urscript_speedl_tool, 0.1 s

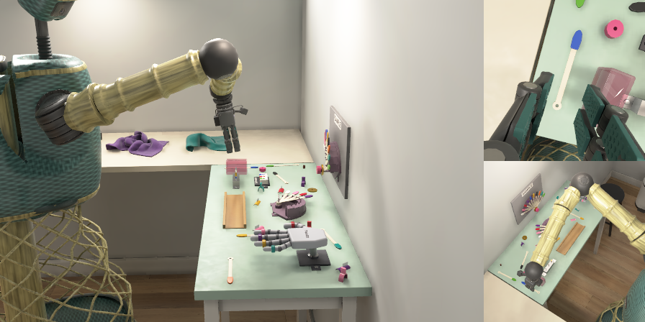R -46 585 2010, 18 98 0, 1 0 -100, 36. Camera 677, -1 31 95, 100 2 0

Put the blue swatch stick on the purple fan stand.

speedl(in_tool([0.032, 0.004, 0.040, 0.00, 0.00, 0.00]), a=5)
rq_move(221)
